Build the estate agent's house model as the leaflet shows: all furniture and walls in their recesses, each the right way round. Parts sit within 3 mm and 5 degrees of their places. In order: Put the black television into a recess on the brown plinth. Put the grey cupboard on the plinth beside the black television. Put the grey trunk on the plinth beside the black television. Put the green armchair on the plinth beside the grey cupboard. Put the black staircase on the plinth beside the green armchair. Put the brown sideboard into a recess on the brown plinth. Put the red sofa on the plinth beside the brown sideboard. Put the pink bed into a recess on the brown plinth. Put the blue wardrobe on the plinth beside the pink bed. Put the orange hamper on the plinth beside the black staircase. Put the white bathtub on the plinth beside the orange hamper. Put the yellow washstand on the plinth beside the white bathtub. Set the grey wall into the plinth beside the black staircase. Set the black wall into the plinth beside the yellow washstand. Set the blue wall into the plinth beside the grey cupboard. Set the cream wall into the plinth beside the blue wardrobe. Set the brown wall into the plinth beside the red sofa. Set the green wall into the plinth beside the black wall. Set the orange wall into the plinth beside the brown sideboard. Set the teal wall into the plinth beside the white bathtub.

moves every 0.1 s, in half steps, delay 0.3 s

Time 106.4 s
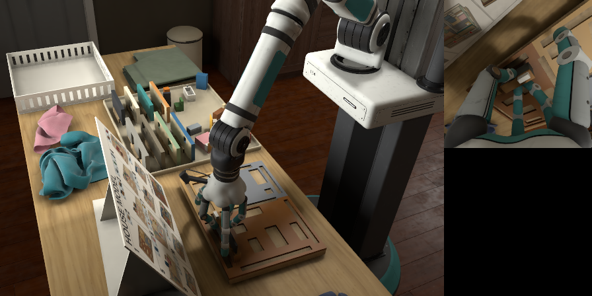C537 R509700448497600498593504538015t500483646i589471645m509512646r491512646l411471645e557563503

R500500503t500499500m501500500r499500500
R500496503m501501500r499501500
R501492504t500499500i502499499m502502500r498501500l498499499
R502484503t500495500i504499498m504505500r496505500l496499498
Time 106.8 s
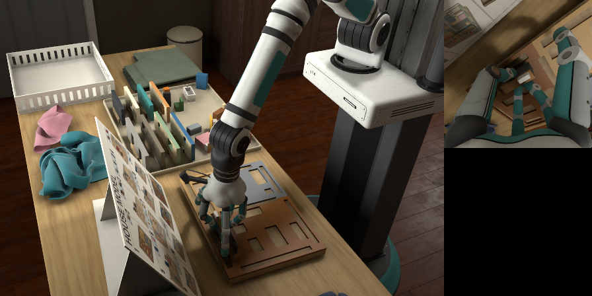C537 R509700448497600498593504538018t500481647i589471645m509513646r491513646l411471645e557564503

R501474504t500491500i514496493m506507500r494508500l488496494
R499456508500502500500t500493500i516495491l487496492
R496446521500506500500t500497500i513496492l485495490
R492456545500514500500i509497492m501502500l488496491
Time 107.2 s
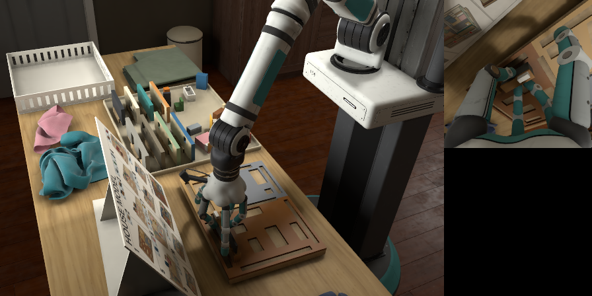C537 R509698449497600498593504538025t500478647i592470644m512516646r489516646l409471644e558562504

R486474570500524500500i507497494
R480488594502532499500i506498495l494498495
R476496613502536499500
R475500621502540499500
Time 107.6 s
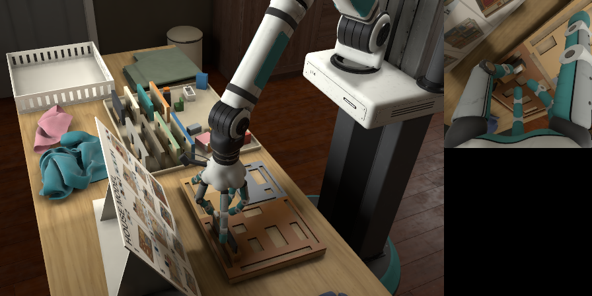C537 R507689455497600498595504530037t500473647i607465634m516521646r484521647l392465633e560554511

R475498624500542497500i500500499
R475498624500542500500
R475498624502540499500i501499499
R475498624502540499500i502499498
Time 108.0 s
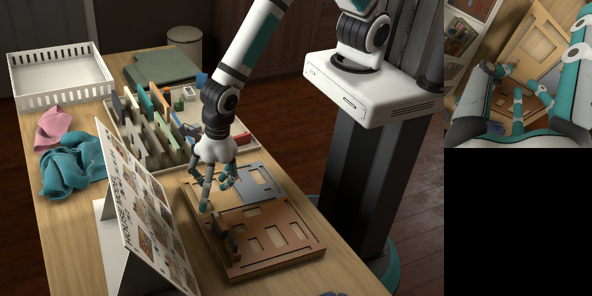C537 R502689480498600499600503502037t500473647i612464630m516521646r484522647l388464630e557549523

R475500624502542499500
R475500624502542499500
R475498624502542499500i501500499
R473498625500540500500
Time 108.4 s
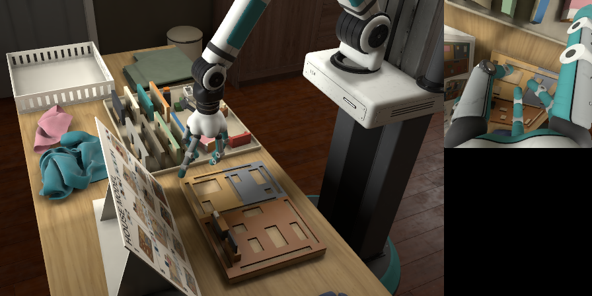C537 R496689507498600499596501471037t500473647i611464631m516521646r484522647l388464630e554546536

R475498624500540500500
R476500618502540499500
R477500610502538499500
R480498592502530499500
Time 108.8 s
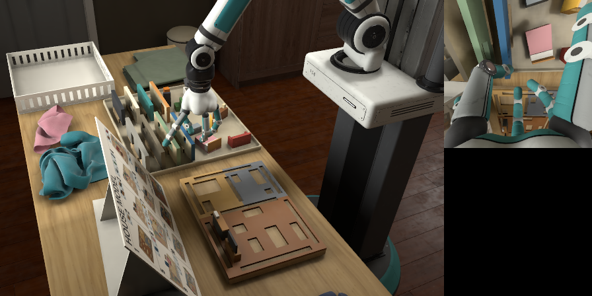C537 R490689534499600499582500442037t500473647i612464630m516521646r484522647l388464630e551545548

R486498567502522499500
R492502539501512502500
R496504518501506502500
R501502507
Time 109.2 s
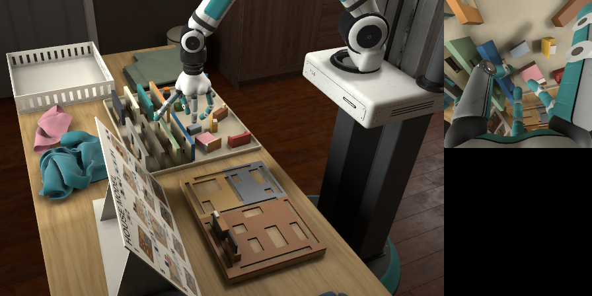C537 R485689556500600499564499423037t500473647i612464629m516521646r484522647l388464630e549547557

hold
hold
hold
hold
